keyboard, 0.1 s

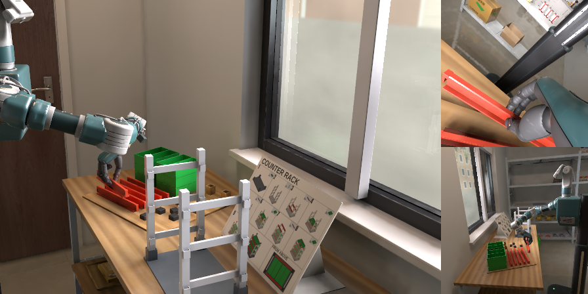R -388 659 1665, 0 100 0, -82 0 -57, 5, tips 15 37 124, 24 57 125, 7 57 125, -10 43 56, -22 42 51. Base. Camera 776, 1 30 95, 100 -2 0

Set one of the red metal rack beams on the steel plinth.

> d11 r17 s14 e6 x5
